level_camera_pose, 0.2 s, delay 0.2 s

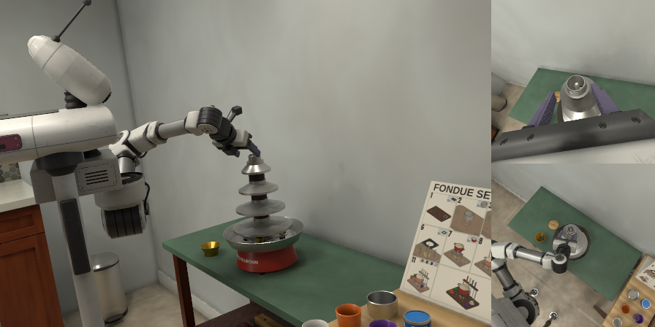R -26 262 1554, 41 60 69, 86 0 -51, 66. Base. Camera 652, -2 19 98, 99 11 0
R493566639541560569586500449066 B500500500

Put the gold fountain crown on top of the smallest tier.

R474568645534566568590500455091
